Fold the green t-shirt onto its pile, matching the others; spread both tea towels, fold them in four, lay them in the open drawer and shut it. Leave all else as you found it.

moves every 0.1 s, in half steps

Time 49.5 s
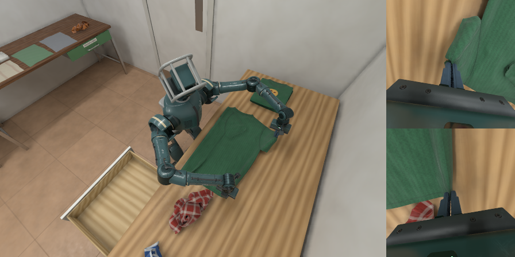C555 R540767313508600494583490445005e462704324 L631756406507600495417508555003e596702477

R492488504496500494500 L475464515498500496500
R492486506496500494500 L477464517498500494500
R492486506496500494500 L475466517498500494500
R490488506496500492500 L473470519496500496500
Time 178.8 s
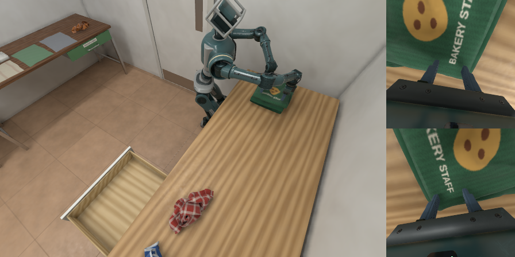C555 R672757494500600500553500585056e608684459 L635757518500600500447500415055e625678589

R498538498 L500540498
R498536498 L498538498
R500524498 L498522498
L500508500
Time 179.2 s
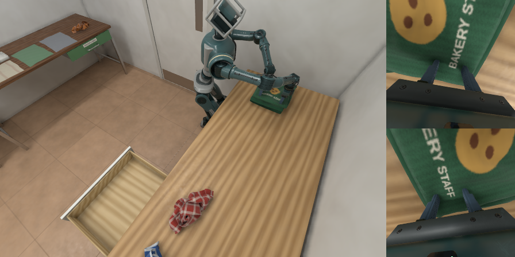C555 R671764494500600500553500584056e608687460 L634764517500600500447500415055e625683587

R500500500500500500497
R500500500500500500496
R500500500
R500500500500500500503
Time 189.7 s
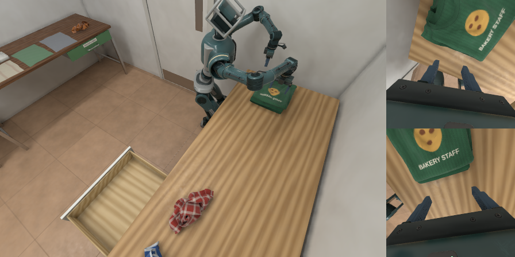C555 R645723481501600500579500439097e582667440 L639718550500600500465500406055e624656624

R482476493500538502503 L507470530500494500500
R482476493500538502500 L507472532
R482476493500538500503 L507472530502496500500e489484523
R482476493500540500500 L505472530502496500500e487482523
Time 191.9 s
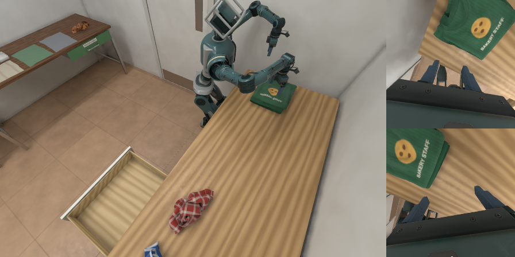C555 R631710469500600500515500401110e569663431 L642702559500600500471500404055e618651632

B497482486
B496480484
B496478482
B496476480
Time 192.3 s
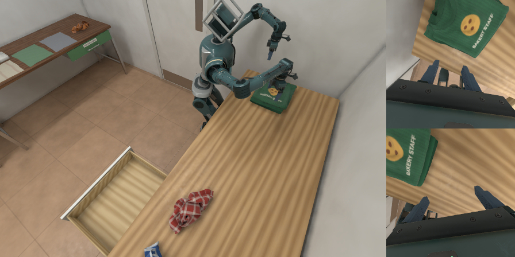C555 R624710457500600500510500400110e560663422 L639702545500600500466500406055e619651620

B495474479
B495472477
B494470476
B494468474
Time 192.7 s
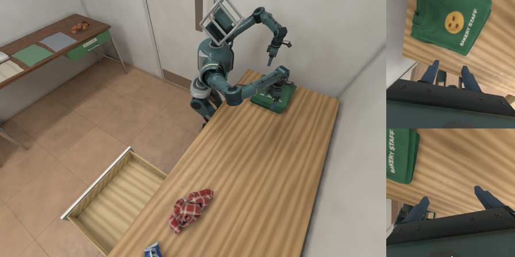C555 R614710439500600500503500400110e548663409 L634702527500600500460500408055e620651603

B494466473
B494464471
B493464471
B492463470
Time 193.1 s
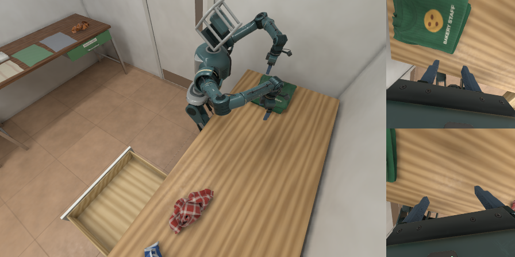C555 R599710419500600500495500400110e532663395 L627702504500600500453500412055e619651582

B492461469
B492460468
B492460467
B492460467
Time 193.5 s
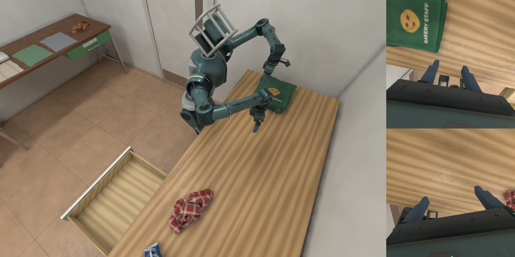C555 R581710397500600500485500401110e511663380 L616702480500600500445500417055e615651558

B492458466
B492458467
B492458466
B492459466
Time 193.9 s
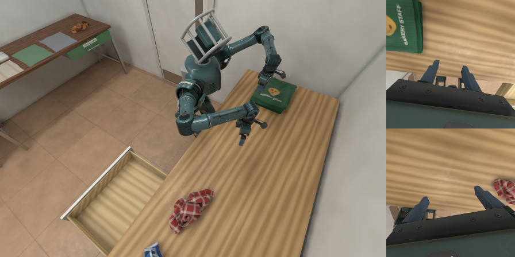C555 R559710377500600500476500403110e488663366 L603702455500600500437500423055e610651534

B492459467
B492458467
B492459467
B492460467
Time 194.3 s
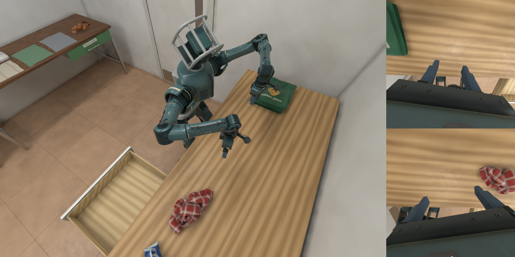C555 R539710361500600500468500405110e465663355 L589702436500600500430500428055e602651510

B493461468
B493462469
B493463470
B493464471
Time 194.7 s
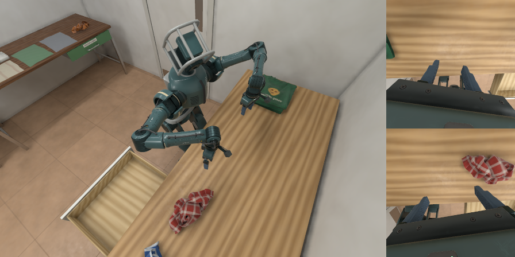C555 R514710344500600500458500409110e442663347 L571702413500600500423500436055e592651489

B494466473
B494467474
B494469475
B494471477
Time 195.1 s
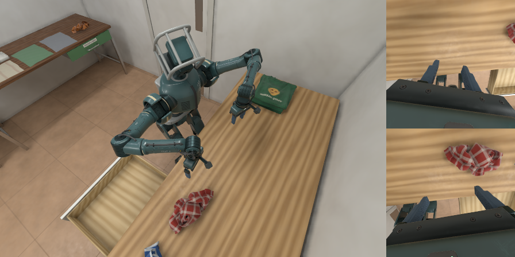C555 R493710333500600500452500412110e421663341 L556702398500600500419500442055e582651471

B495473478
B496475480
B496477481
B496479483
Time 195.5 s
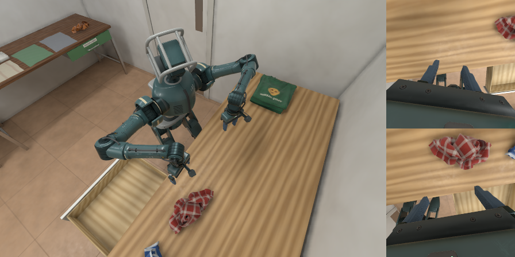C555 R477710326500600500447500415110e405663338 L543702387500600500416500446055e574651458

B497482485
B497484488
B498487489
B498489491
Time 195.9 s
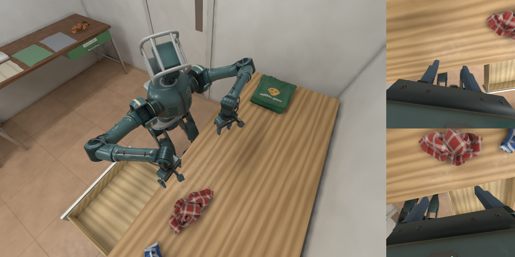C555 R468710322500600500444500417110e395663337 L536702381500600500414500449055e568651450

B499492493
B499494496
B499497497
hold
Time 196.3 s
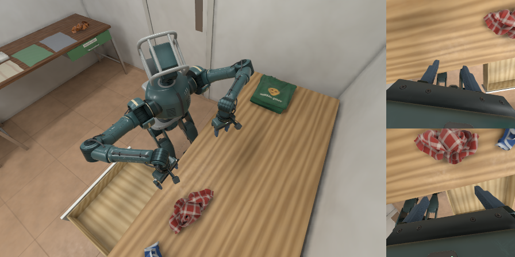C555 R464710321500600500443500418110e391663336 L533702379500600500413500451055e566651447

hold
hold
hold
hold
R526528501500502500487 L511500530
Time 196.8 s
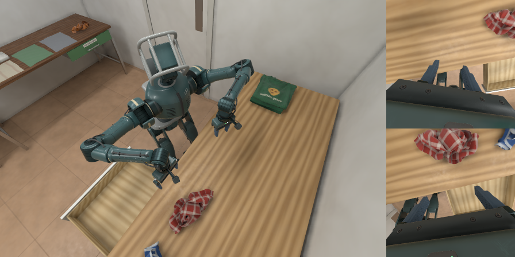C555 R464710321500600500443500418110e391663336 L533702379500600500413500451055e566651447

R554554502500504500474 L523500557
R570568501500504500500 L529500571
R568568501500504500476 L527500571
R566570501 L525500573
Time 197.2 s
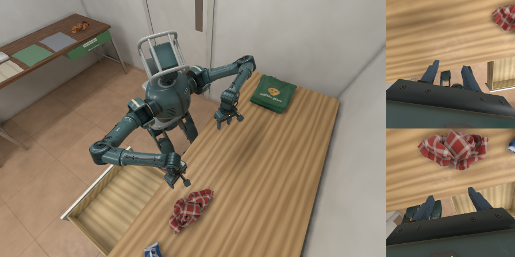C555 R476723321499600500440500420077e402664332 L538702392500600500413500450055e571652459

R566568501500504498482e569508485 L527500573e521508573
R568566501500504498500e570510489 L529502571e517510573
R566566501500506500483e572516491 L527500571e515514573
R566568501e574526491 L527500571
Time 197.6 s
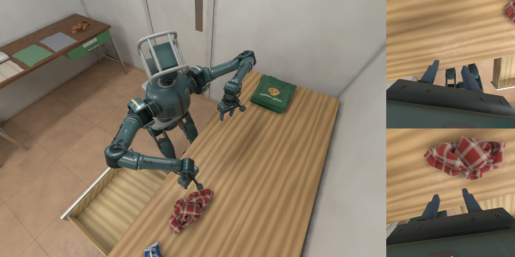C555 R490737321499600500438500422050e418666330 L543702407500600500413500450055e575655475

R566568501500504498483e572528495 L527500571
R568566501500504498500 L527502571
R562562501500504498500 L525500565
R540540502 L516500541
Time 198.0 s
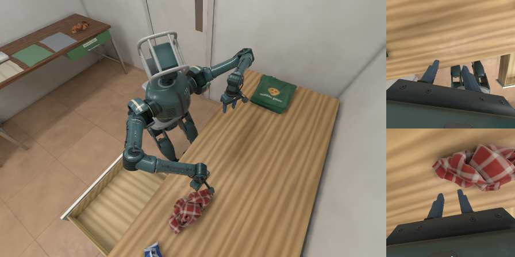C555 R504750322500600500436500423033e433673329 L549702421500600500413499450055e577661490

L505500518
hold
R498498498500500500500
hold
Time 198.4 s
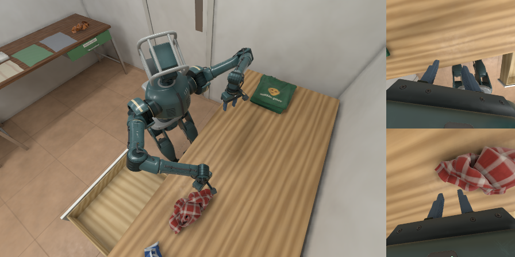C555 R506752322500600500436500424033e435674329 L549702424500600500413500450055e577662492

hold
R506510498500514500500
R514522495500528500497
R518530493500534500500
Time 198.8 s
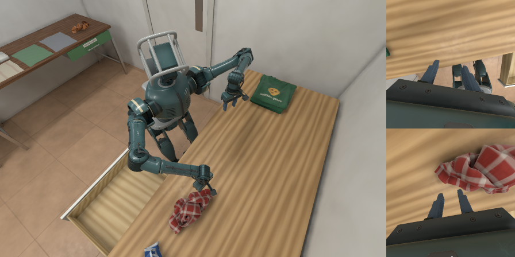C555 R507754321500600500429500430030e436675330 L549702424500600500413500450055e577662492

R518528493500534500500
R518526493500534500500
R518526493500534500500e526512505
R518528493500534500500e526508507
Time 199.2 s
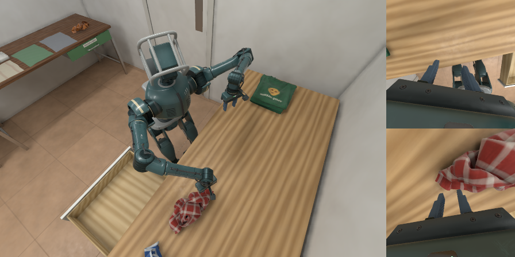C555 R511760320500600500414500449030e441679330 L549702424500600500413500450055e577662492

R518528493500534500497
R516526493500534500497
R516526495500532500500
R510530498500520500500
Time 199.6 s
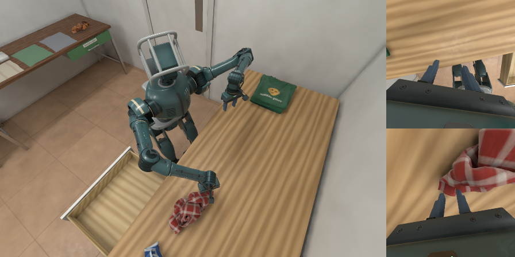C555 R514766319500600501404500472027e446682332 L549702424500600500413500450055e577662492

R504536498
R500540500
R500536500
R500522500
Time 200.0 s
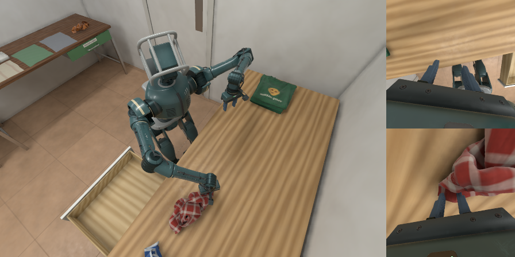C555 R515773318500600501403500475027e448687332 L549702424500600500413500450055e577662492

hold
R500500500
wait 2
R500504500
R500506500
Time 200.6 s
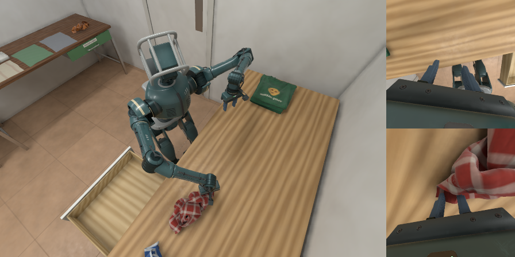C555 R515775318500600500403500475027e448687332 L549702424500600500413500450055e577662492

R500508500
R500506500
R500506500
R500506500
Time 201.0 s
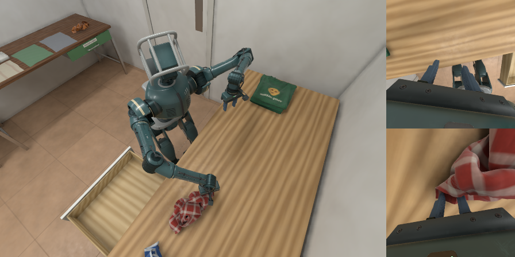C555 R515776318500600500403500475027e449688332 L549702424500600500413500450055e577662492

R500508500
R502508500
R502508500
R500508500
R500508502500500500500
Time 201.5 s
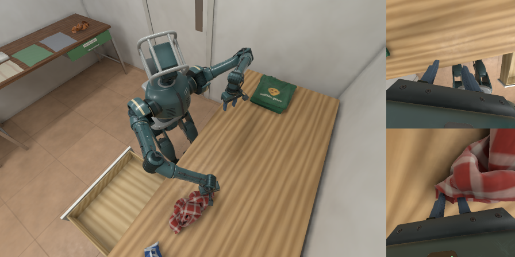C555 R515777318500600500403500475027e449689332 L549702424500600500413500450055e577662492

L502500498
hold
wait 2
R500508502500500500490
R500508502500500500490
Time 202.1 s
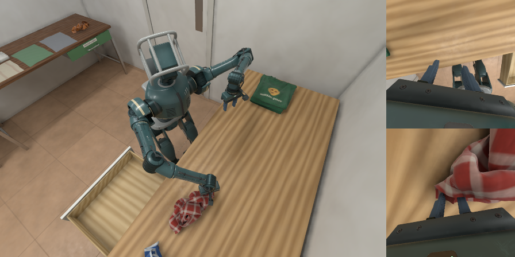C555 R515777318500600500403500475025e449689332 L549702424500600500413500450055e577662492

hold
hold
R498506500502500500491
hold
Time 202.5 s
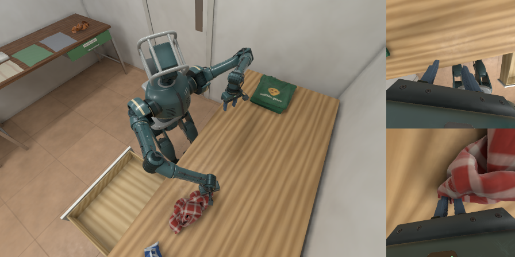C555 R515776318500600500403500475010e449689332 L549702424500600500413500450055e577662492

R498508500
hold
R500508502500500500495
R500508502500500500495
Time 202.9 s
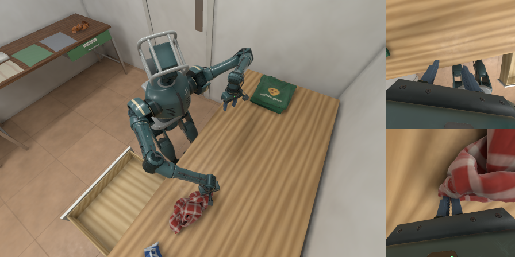C555 R515776318500600500403500475003e449689332 L549702424500600500413500450055e577662492

hold
hold
R498508500
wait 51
R498478502 L506500508494500498500
R498450504500498502500 L515500517486500497500
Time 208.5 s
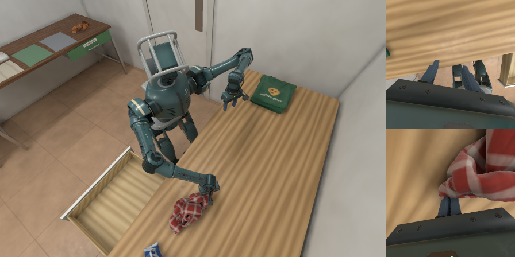C555 R514775318500600500403500475003e448688332 L550702424500600499413500450055e577662494

R500432504 L519500525484500497500
R498430506 L517500525484500497500
R498430504502500502500e490460500 L517500523484500497500
R500430504502500500500e488456503 L517500521484502497500
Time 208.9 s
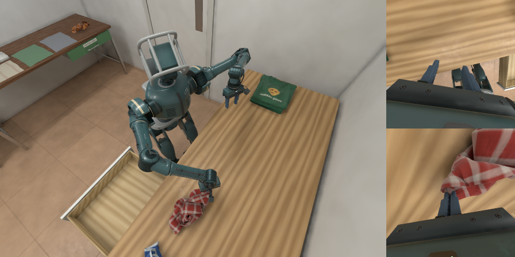C555 R514761319500600500403500475003e445680332 L553702429503599487413496451055e576669505

R505426514502498496500 L519504521484502499500
R507420522502496492500 L521508519482504499500
R511414526504496490500 L521508519482506499500
R511416528504496490500 L521508519482506499500
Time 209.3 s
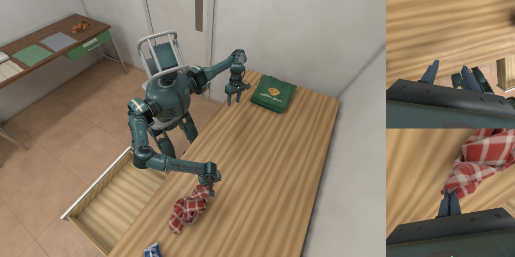C555 R516744323504600502404505473003e441672332 L557703433503597474412491454055e573678516

R511416528504496490500e484458507 L521508517482506499500
R511418526504496492500 L521508517482506499500
R511416528504496490500 L521508517482506497500
R511416528504494490500 L521506517482506499500
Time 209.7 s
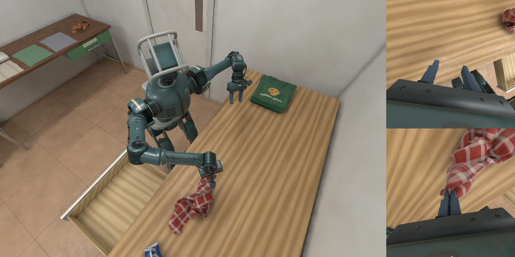C555 R518727329511599504405512470003e438664333 L562705437503592462410486460055e567688525

R511416528502494490500 L519506519482506499500
R513416525504496490500e493466512 L521506519482506499500
R511416526504496490500 L521508519482506499500
R511416528504496490500 L521506517482506499500
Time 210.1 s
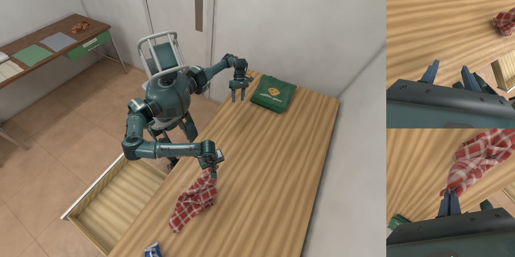C555 R520709335519598507408520467003e435657335 L566706441502586450408482466055e560697533

R511418528504496490500 L519506519482504499500e463546524
R511418528504496490500 L521506519482504499500e465546518
R513414527502496490500 L521506519482506499500e465546516
R513416529502496490500 L519506517482506499500
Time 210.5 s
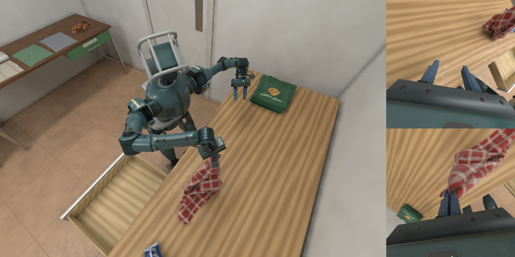C555 R523692340526596509410527465003e435652338 L570708445500579439406479472055e552707538

R515418533503496488500 L519506511482504497500
R518418541503496486500e505472520 L516508503482502495500
R522418545503496486500e507468524 L516508499482502495500
R522420547503496486500 L514508501482504495500
